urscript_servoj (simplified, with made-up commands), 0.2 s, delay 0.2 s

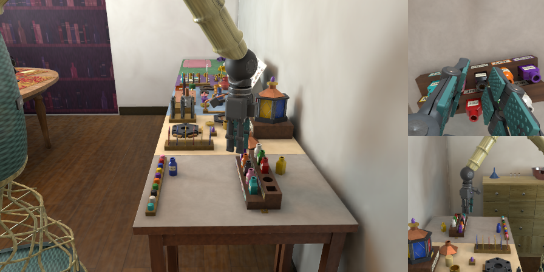R joints 135 4 8 99 -14 -38 59, 778 -187 130, 0 -1 -100, 71 71 0, 29. Torso joints 460. Camera 430 -911 494, 29 87 -39, 95 -32 0
servoj([2.3618, 0.0654, 0.1333, 1.7209, -0.2445, -0.6610, 1.0271])
rq_move(189)
set_torso([0.460])

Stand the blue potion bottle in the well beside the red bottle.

servoj([2.4269, 0.0513, 0.2283, 1.9503, -0.3854, -0.5302, 0.8004])
